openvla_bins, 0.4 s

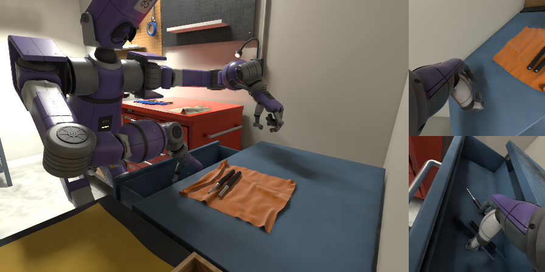R -64 180 805, -18 96 20, 87 6 49, 57, tips 15 -3 124, 15 96 126, 6 44 74, -10 40 66. L 211 -15 746, -2 96 28, -66 -22 72, 15, tips 17 -25 106, 17 -68 108, 7 -44 75, -10 -40 66. Base. Camera 1156, 1 -96 -28

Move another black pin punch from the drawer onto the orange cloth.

140 117 129 131 152 124 81 129 140 114 129 115 114 128 128 128 128 128 128 128 128 128 128 128 128 42 128 128 128 128 128 128 128 128 128 128 128 128 128 128 128
